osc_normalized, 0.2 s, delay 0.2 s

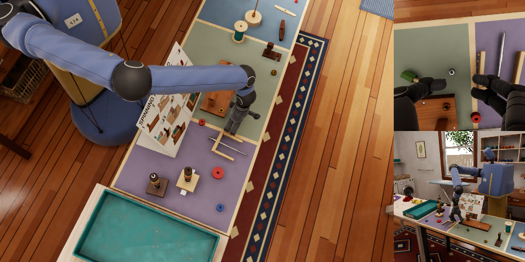R 873 142 52, 0 -1 -100, 15 -99 1, 48, tips 0 -36 158, 15 34 160, -15 34 160. Base. Camera 1058 -456 1430, -20 30 -93, 78 62 3

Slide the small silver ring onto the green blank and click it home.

[0.002, 0.019, -0.055, -0.002, 0.010, 0.010, 0.36, 0.000, 0.000, 0.000, 0.000, 0.000, 0.000, 0.000, 0.000, 0.000, 0.000, 0.000, 0.000]
